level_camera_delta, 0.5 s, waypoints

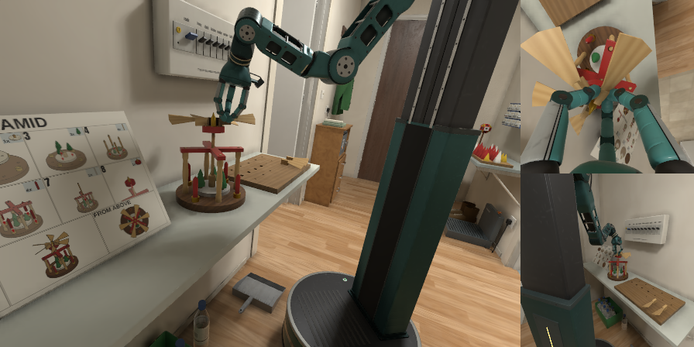R -90 92 762, -16 99 -6, 18 -4 -98, 6, tips 0 -20 153, 5 3 153, -7 4 152. Base. Camera 1112, 3 32 95, 100 -9 0

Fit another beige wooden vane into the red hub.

R495505518503437503494t500513494i486492491m512492492
